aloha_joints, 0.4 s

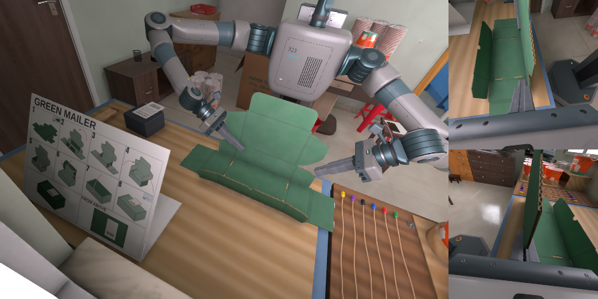R joints 96 54 -121 116 -26 24 -86, 518 -94 74, 1 87 -50, 100 -1 1, 3. L joints 57 53 -48 111 -76 82 -37, 540 186 116, -6 -63 -78, -100 1 7, 0. Torso joints 606. Base. Camera 1110 28 585, -71 -22 -67, -40 91 13
[0.998, 0.919, -0.832, 1.939, -1.332, 1.434, -0.649, 0.00, 1.669, 0.950, -2.111, 2.018, -0.453, 0.424, -1.505, 0.02, 0.606, 0.000, 0.000, 0.000]

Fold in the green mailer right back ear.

[0.806, 1.007, -0.820, 2.069, -1.388, 1.272, -0.725, 0.00, 1.671, 0.944, -2.116, 2.013, -0.453, 0.428, -1.498, 0.00, 0.606, 0.000, 0.000, 0.000]
